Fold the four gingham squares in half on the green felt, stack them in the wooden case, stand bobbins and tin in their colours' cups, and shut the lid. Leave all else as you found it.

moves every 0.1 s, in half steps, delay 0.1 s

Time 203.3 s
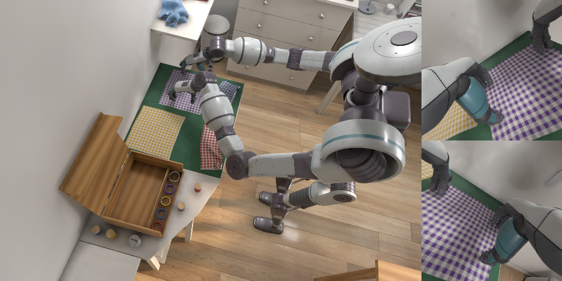C560 R501822541500600500403500526081t521507653i530609654m506609655e641776536 L489822495501600499597499475080t521492653i530392655m506391654e558783383

R492504503 L490504502
R496502501
hold
L500500500
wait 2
R499504499 L500504500
R499510499 L499510501
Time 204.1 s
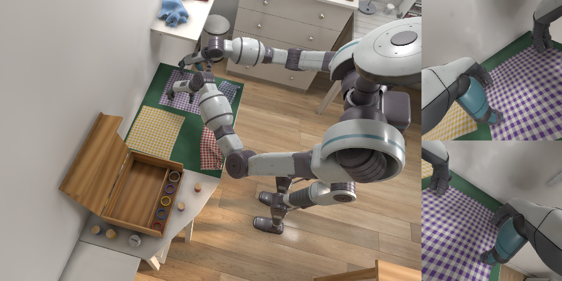C560 R499823541500600500403500526081t521507653i530609654m506609655e640776536 L488823496500600499597500475080t521492653i530392655m506391654e558782383

R499514499500498500500 L499516501
R500514500 L499516501
R499512501 L499514501501500501500
R500512500 L499512501
L500508500
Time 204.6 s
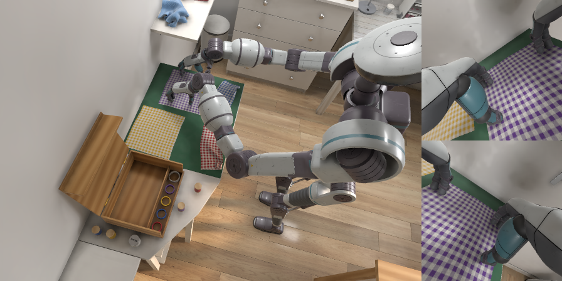C560 R499826541500600500403500525081t521507653i530609654m506609655e639777535 L487827496500600500597500475080t521492653i530392655m506391654e559783383

hold
hold
hold
R500504500 L500504500
R500506500 L500506500
R500508500 L500508500
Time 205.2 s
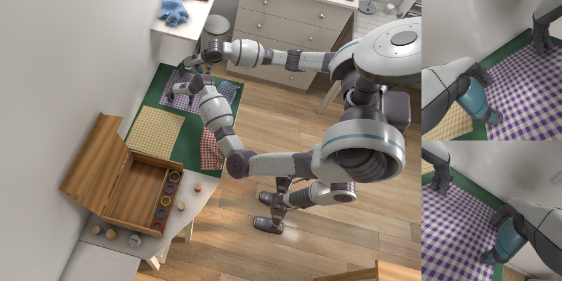C560 R499827541500600500403500525081t521507653i530609654m506609655e640777535 L487828496500600500597500475080t521492653i530392655m506391654e559783383

R500506500 L501506501
R500506500 L500506500
R500506500 L500508500
L500510500
R500508500
